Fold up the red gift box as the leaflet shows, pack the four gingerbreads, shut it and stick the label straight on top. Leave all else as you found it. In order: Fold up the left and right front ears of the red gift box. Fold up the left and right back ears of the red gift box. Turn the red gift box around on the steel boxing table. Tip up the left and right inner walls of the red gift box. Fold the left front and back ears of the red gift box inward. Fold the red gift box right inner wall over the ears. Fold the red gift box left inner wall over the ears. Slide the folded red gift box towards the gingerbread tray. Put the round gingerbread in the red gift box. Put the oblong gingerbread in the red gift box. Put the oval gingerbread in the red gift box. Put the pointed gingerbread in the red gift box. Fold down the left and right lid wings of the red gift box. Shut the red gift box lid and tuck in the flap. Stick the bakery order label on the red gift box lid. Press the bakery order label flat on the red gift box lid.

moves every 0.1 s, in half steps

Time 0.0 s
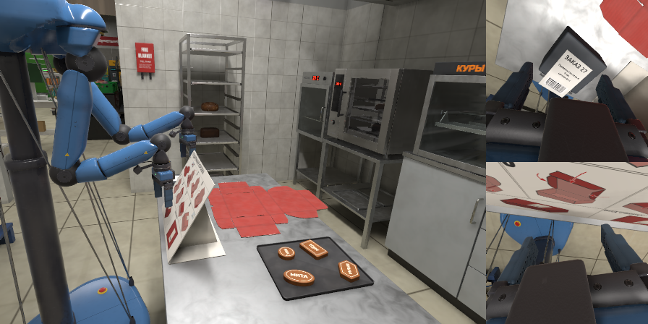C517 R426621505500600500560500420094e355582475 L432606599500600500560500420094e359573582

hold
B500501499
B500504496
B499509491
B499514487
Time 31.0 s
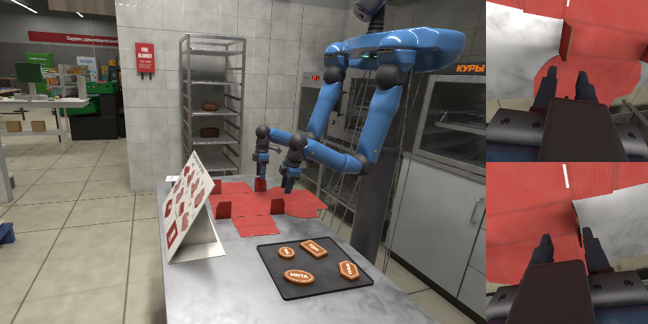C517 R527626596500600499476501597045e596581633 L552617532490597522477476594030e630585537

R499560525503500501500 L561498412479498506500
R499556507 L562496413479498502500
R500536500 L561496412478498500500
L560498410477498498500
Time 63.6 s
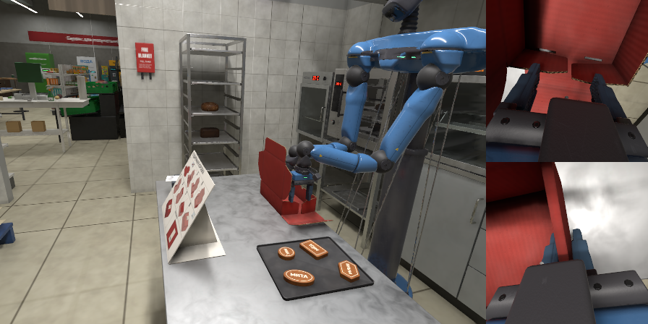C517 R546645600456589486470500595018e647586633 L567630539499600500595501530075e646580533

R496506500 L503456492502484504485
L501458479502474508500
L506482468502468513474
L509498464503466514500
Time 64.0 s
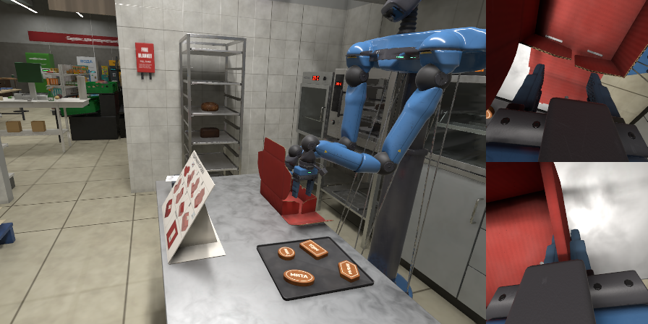C517 R546645600456589486469500595014e647586634 L569623535493600501588506547056e651581532

L508506462504466512483
L506508463504466512500
R496506500 L505508462502466513490
L508510462502464513500
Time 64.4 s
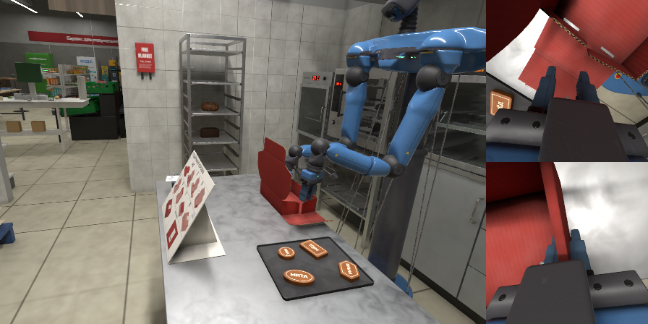C517 R546645600456589486469500595014e647586634 L571624526483599500572512568028e659583530

L508508462503464514489
L510506462503466514500
L509508464502466513491
L508508462504466512500
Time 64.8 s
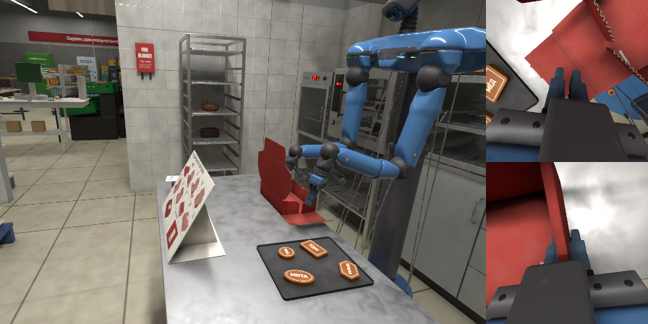C517 R546645600456588486469500595014e647586634 L573625518473596496549517585006e666585529

L508508462504466512500
L508508462502464513500
L508508462502464513500
L508508462503466514500
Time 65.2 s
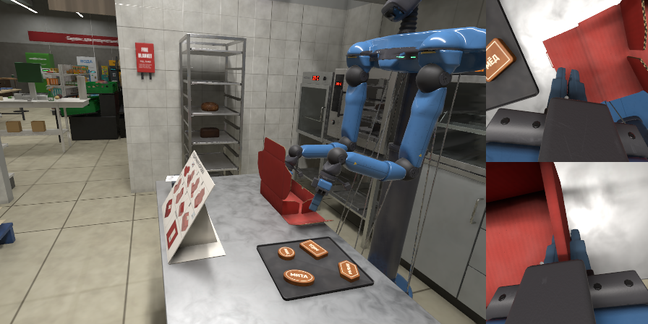C517 R546645600456589486469500595014e647586634 L575627510466594490523518596007e673585529

L508508462503466514503
L507510465502466513503
L506516468502466513503
L506526472502464513497
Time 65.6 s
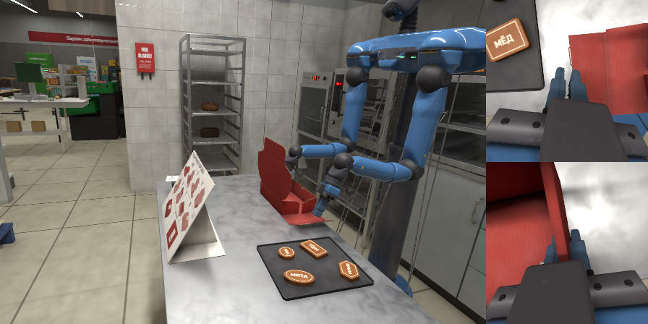C517 R546645600456589486469500595014e647586634 L577629502460590482495517598009e678586530

L504534482502466513500
L502548490503472510500
L501556497502478508500
L500538500501488506500
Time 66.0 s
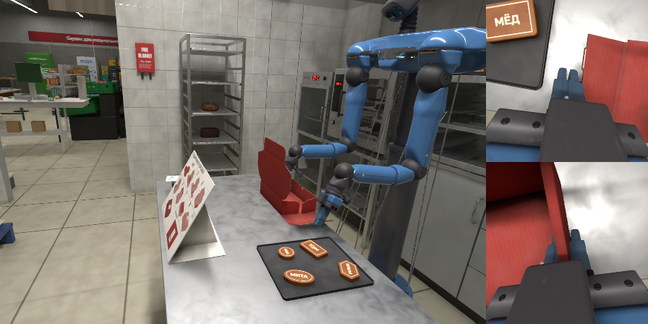C517 R546645600456589486469500595014e647586634 L578639499458587474472514595003e681586531

hold
hold
hold
L498502501
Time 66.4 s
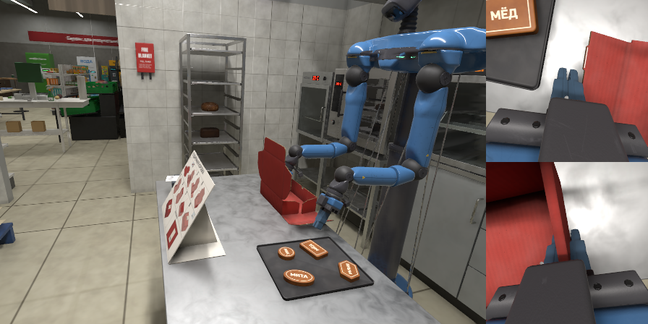C517 R546645600456589486469500595014e647586634 L578641499457586474470514594003e681586531

hold
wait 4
L497500499
hold
hold
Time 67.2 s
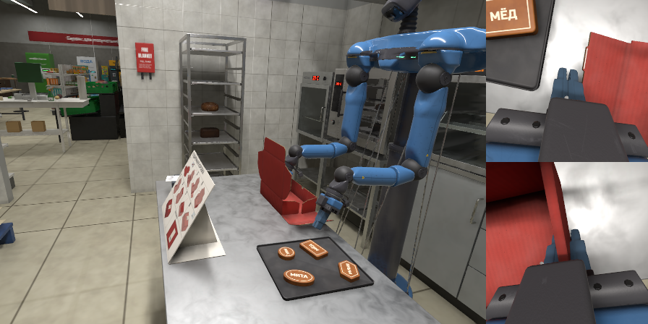C517 R546645600456589486469500595014e647586634 L578641499457586474470514595003e681586531

hold
L501502511499496498500
L504500521500494500500
L500486527503498501500
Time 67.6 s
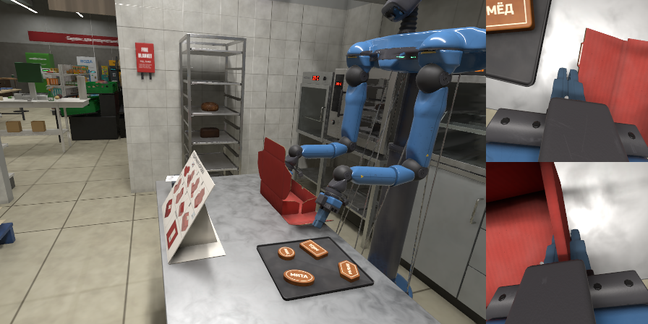C517 R546645600456589486469500595014e647586634 L578640502458586473468514594002e682586531

L493470526504500500520
L491468522511500504500
L492470520519500506534
L492474524526500507500
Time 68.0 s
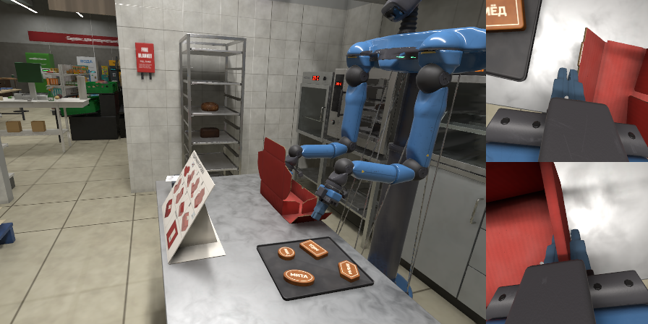C517 R546645600456589486469500595014e647586634 L577633507455587482468503595009e682586531

L487476533531500509540
L487476536533500513531
L486476538533500513529
L484480544535500512500
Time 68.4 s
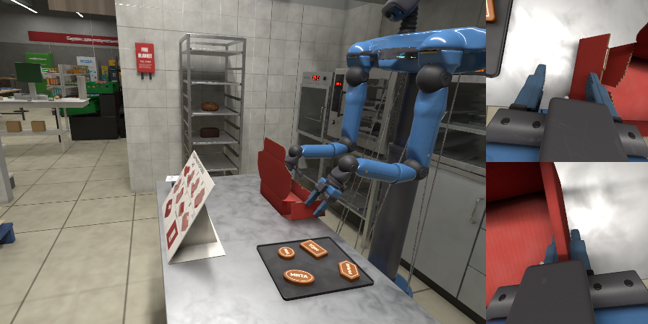C517 R546645600456589486469500595014e647586634 L574628515447585504468476592059e682586531

L481488552535500512510
L477500565532500511500
L473512576526502507494
L472512579516502505500
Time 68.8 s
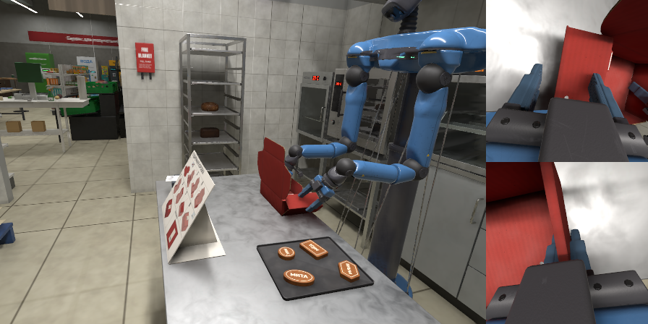C517 R546645600456589486469500595014e647586634 L569628529441578522471455584069e682586531

L474508573506500504491
L477506565500500500500
L481508556496502497500
L487514533486502494490
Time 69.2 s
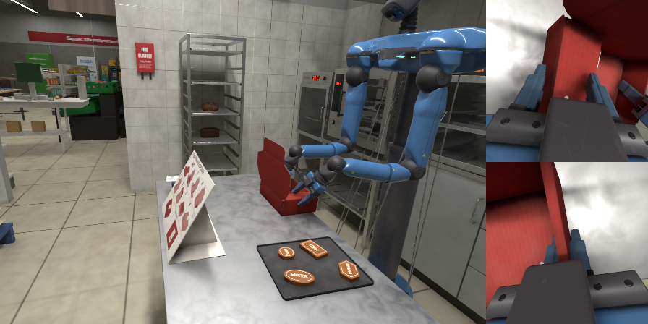C517 R546645600456589486469500595014e647586634 L564630543442578521471456585054e679586531

L496518511476500492480
L501522497470500490500
L501528497470500488490
L501534497470500488500
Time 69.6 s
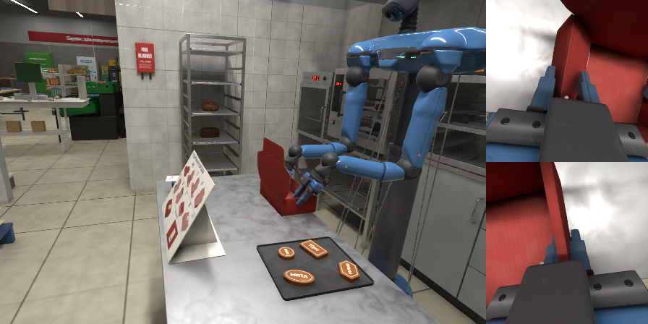C517 R546645600456589486470499595014e647586633 L565634542447585501468479592033e675586531

L499540498471500487490
L499542498472500489500
L498544501478502491507
L503540492487502493500
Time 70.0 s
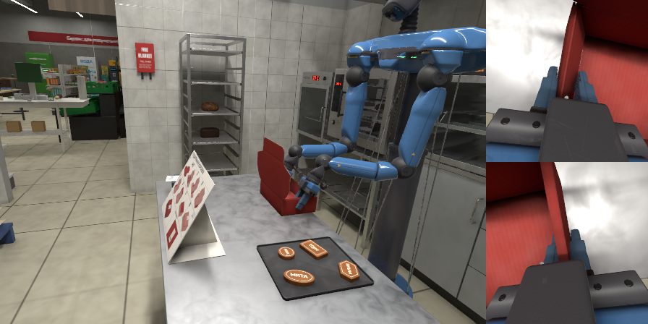C517 R546645601456589487470499595014e647586633 L565640541453587485468499595028e670585533

L505524484497500495471
L505518484501498497500
hold
hold
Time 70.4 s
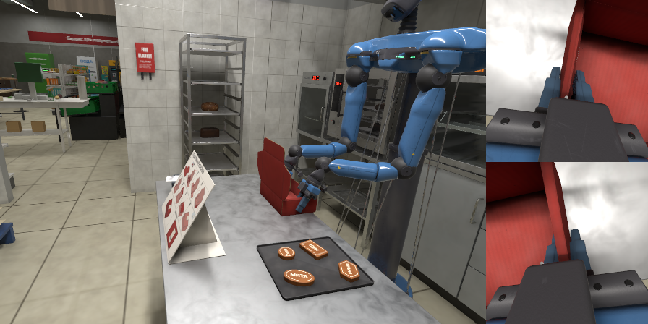C517 R546645600456589486469500595014e647586634 L565642540454587485468499595017e670585532

hold
hold
L501504497
L501512497
